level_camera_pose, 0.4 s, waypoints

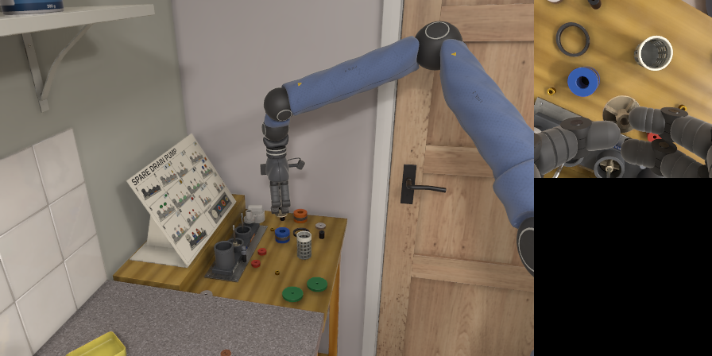R 9 639 1207, 0 100 -1, 12 -1 -99, 3, tips 0 -14 158, 15 14 161, -15 9 159. Base. Camera 795, -2 40 92, 100 4 0
R502660552500600499512499401003t500500500i500500500m500500500 B500500500

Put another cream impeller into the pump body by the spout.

R484661562499600500523500403000t500502500i500496498m500501500
